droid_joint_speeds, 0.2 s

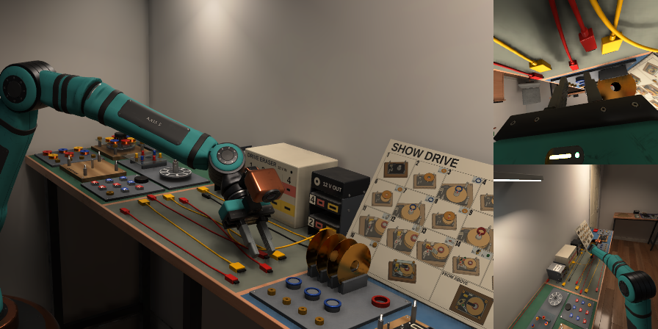R joints 71 20 89 -50 41 72, 256 -896 42, -28 -70 -65, 93 -37 0, 30. Camera -761 -1619 576, 77 58 -27, 61 -79 3

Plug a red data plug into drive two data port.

[0.01, 0.04, 0.06, -0.09, -0.07, 0.11, 0.72]
